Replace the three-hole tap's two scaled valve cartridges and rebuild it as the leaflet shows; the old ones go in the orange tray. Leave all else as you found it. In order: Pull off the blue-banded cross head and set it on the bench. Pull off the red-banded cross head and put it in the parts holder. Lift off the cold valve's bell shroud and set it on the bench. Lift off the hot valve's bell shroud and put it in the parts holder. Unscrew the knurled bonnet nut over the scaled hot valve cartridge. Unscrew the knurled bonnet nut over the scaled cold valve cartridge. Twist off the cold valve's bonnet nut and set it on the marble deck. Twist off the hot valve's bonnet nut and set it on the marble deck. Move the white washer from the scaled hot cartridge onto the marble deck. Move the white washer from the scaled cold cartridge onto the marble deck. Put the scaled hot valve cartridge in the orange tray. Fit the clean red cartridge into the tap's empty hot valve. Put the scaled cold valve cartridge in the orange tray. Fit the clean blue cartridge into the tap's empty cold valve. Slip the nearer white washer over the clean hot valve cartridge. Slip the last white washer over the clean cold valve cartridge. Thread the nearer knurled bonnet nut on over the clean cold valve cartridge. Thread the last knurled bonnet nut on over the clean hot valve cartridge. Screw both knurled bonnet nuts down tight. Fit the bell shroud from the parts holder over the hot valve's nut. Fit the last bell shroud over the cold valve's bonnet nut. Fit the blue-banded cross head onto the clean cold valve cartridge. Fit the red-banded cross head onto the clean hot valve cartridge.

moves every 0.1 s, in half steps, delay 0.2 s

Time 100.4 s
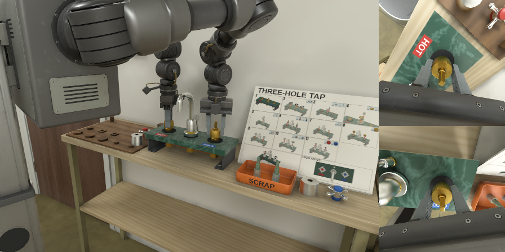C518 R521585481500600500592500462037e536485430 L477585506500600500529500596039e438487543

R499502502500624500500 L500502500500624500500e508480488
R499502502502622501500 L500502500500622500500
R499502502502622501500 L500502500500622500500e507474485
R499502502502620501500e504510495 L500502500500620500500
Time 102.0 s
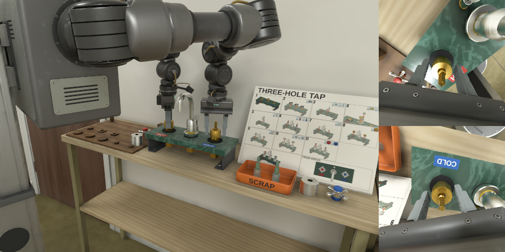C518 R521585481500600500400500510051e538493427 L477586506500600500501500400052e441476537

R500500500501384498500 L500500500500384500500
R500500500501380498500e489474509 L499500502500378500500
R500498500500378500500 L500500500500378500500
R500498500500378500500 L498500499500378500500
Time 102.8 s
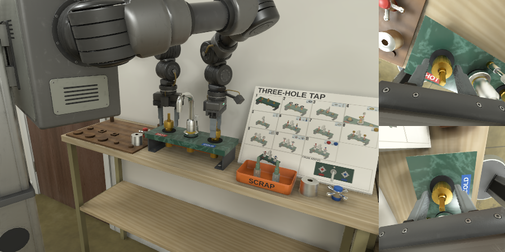C518 R521585481500600500486500401051e534482430 L477586506500600500600500496052e438484542

R500498500501380498500e495488503 L500500500500380500500e498518506
R498500499500380500500e503500497 L500500500500380500500
R498500499500380500500e503506500 L501500498499380502500
R501500498500380500500e503502497 L501500498499380502500
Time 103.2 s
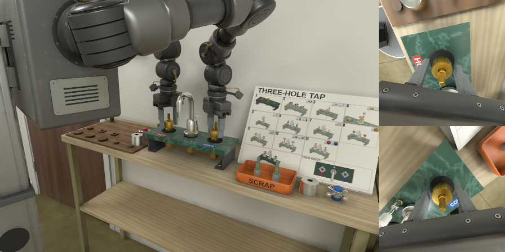C518 R521585481500600500568500426051e533480431 L477585506501600500566499575052e437488543

R500500500500380500500 L500500500500380500500
R500500500500388500460e501502498 L497502500500388500460
R499498502500428500460 L500500500500428500460
R501500498500472500460 L500500500500472500460
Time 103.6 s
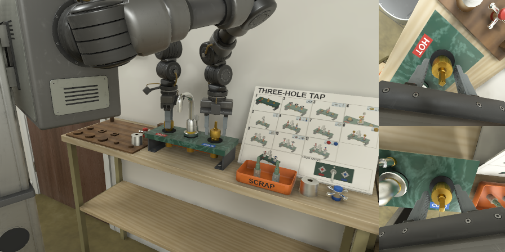C518 R521585481500600500600500504051e533480431 L477586506500600500486500599052e437493544

R501502498500496500460
R501502498500502500490 L498500499500500500462
R501502498500502500490
R501502498500508500490 L498500499500508500500
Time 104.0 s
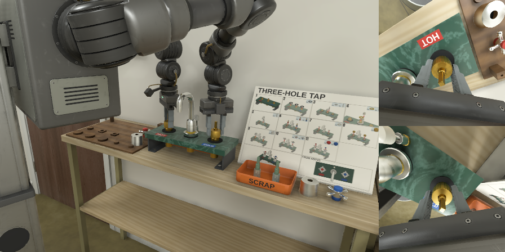C518 R521585481500600500597500526038e533480431 L477586506500600500465500594038e437494545

R501502498500548500500 L498500499500548500500
R501502498500594500500 L498498499500594500500e503480497
R500502497500618500500 L498498499500618500500
R498500499500622500500 L498498499500622500500
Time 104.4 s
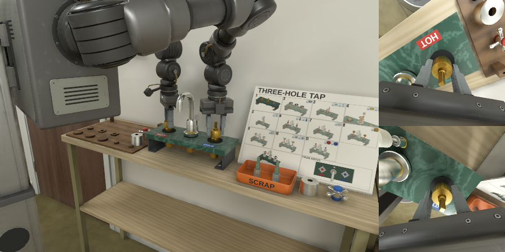C518 R521585481500600500600500503038e535482430 L477586506500600500486500599038e437492544

R498500499500622500500 L500498500500622500500e502480494
R498500499500622500500 L500498500500620500500
R498500499500622500500 L500498500500620500500e504478493
R497500500500622500500 L500498500500620500500
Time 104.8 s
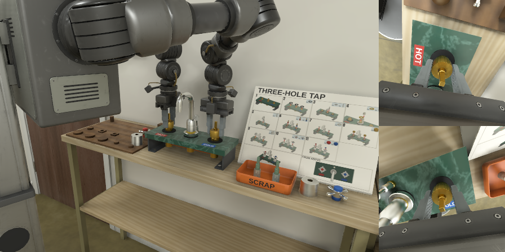C518 R521585481500600500567500426038e537489428 L477586506500600500567500574038e438488543

R497500500500622500500e503512497 L500498500500620500500e506474490
R497500500500620500500e500498500 L500498500500620500500
R496500502500620500500 L500498500500620500500
R496500502502620501500e500502500 L500498500500620500500
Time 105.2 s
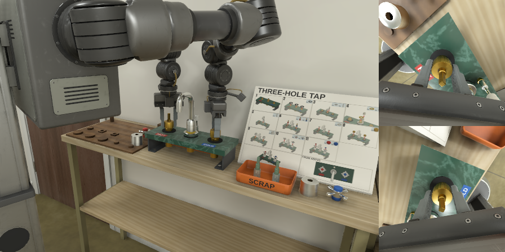C518 R521585480500600500475500403038e538491428 L477586506500600500599500486038e439483541

R497500503502622501500e500500500 L500498500500622500500
R497500503502622501500e499496502 L500498500500622500500
R497500503502622501500e501504498 L500498500500622500500
R499500504502614501500e499498502 L500498500500614500500
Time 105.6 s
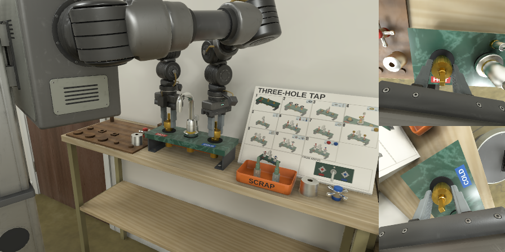C518 R521585480500600500410500456038e538492428 L476586506500600500553500415038e440479539

R499500504502574501500 L501498498500574500500
R499500504502530501500e499494502 L501498498500528500500
hold
hold
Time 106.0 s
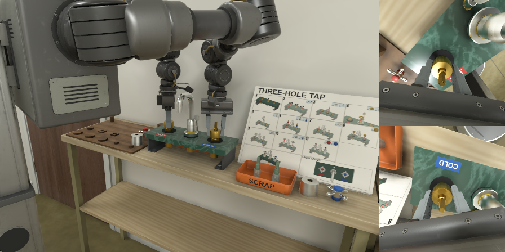C518 R521585480500600500400500509038e538491428 L476586506500600500502500400038e441477537

R499500504502498501513 L501498498500500500513
hold
hold
R502500501500500500500
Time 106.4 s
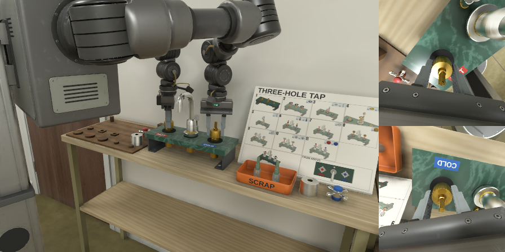C518 R521585480500600500400500510047e538491428 L477586506500600500501500400042e441476537

R500498500500492500500 L500500500500492500500
R500498500500452500500 L499500502500452500500
R500498500501408498500 L499500502500406500500
R500500500501384498500e492472506 L499500502500382500500e491520513
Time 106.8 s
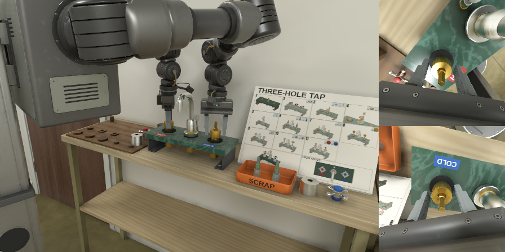C518 R521585481500600500400500504051e538490428 L477586506500600500506500400051e441477538

R498500499500378500500 L500500500500380500500
R498498499500378500500 L498500499500380500500
R500498500500378500500e486472509 L500498500500378500500e495516509
R500500500500380500500 L500500500500380500500
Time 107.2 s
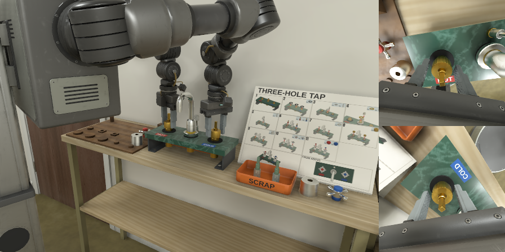C518 R521585481500600500437500422051e536485429 L477585506500600500584500446051e439482541

R500500500500378500500 L500500500500378500500
R500500500500380500500e495486503 L500500500500378500500
R500500500500380500500e496496505 L500500500500378500500
R500500500500378500500e500500500 L500500500500378500500
